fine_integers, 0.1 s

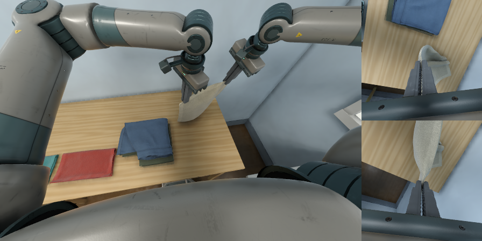R 556 -303 1138, 29 10 -95, 89 35 30, 4. L 470 -85 1139, 14 5 -99, 89 43 15, 3. Base. Head -9 57. Camera 125 -14 1523, 53 -8 -84, -15 -99 0
55636,-30263,113849,16526,24247,3665,418,47015,-8496,113946,16147,25835,1828,342,0,0,0,-1515,10006

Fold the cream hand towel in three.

55702,-30687,117297,17114,22897,4419,163,48558,-8266,117326,16807,24225,3095,578,0,-2,-2,-1512,10004
